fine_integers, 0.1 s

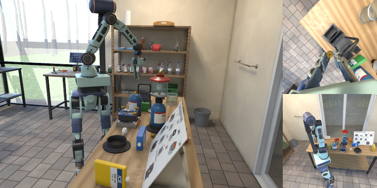R 0 443 236, 0 1 -100, 81 58 1, 25. Base. Camera 1715 -202 573, -90 36 -26, 37 93 3
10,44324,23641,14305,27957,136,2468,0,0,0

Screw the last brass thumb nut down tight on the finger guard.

4537,41613,24541,13033,28471,14,1818,3,-6,0
